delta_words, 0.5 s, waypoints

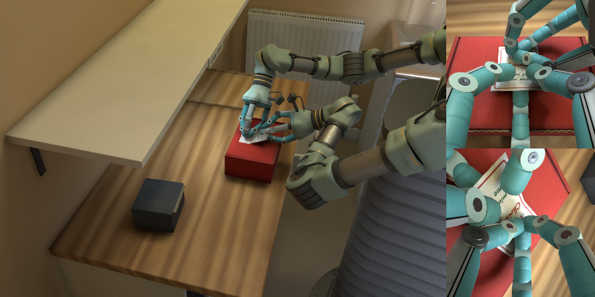R 83 793 1036, -27 74 -62, -94 -34 1, 0, tips 0 -4 146, 6 6 148, -6 6 147. L 137 774 1021, -86 45 24, 2 -44 90, 15, tips 0 15 147, 13 -7 147, -15 -8 146. Base. Camera 886, 0 64 77, 100 -1 0

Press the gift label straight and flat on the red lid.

R right 1 down 8 tipaway 0t500505497i490492494m507493496 L right 8 near 2 tipaway 0 close 2t500500500i500500500m503501500 B500500500
